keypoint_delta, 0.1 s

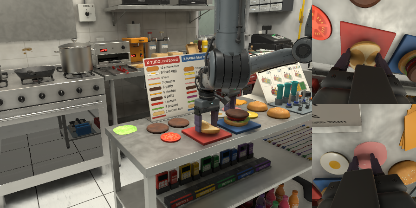R 375 431 1243, 0 100 0, 78 0 62, 38. L 195 409 954, 0 100 0, 87 0 50, 74. Base. Camera 1246, -1 30 95, 100 3 0

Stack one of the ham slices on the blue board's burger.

R500502500499501500499501500 L499504500518499510483499490 B500500500
